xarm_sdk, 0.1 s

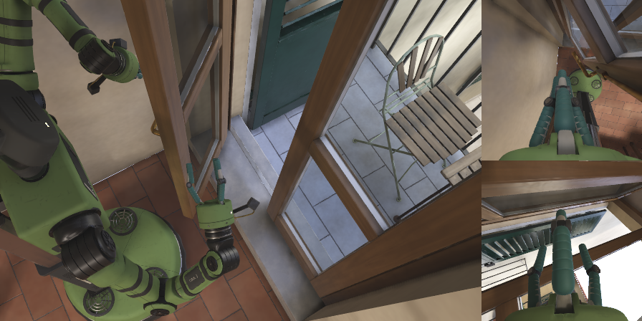R 396 -172 1382, 30 86 40, -60 -16 78, 71. L 375 186 1289, 39 21 -89, 52 -85 3, 4. Camera 235 -517 2384, 22 29 -93, 86 -50 4
right.set_servo_cartesian([395.9, -171.9, 1381.9, 62.7, 28.2, 146.9])
right.set_gripper_position(591)
left.set_servo_cartesian([374.9, 186.4, 1289.2, 178.4, -26.5, 32.2])
left.set_gripper_position(32)

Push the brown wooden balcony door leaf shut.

right.set_servo_cartesian([404.7, -165.0, 1364.9, 58.9, 15.2, 148.5])
left.set_servo_cartesian([396.6, 189.7, 1260.2, 175.0, -31.2, 34.8])
left.set_gripper_position(58)
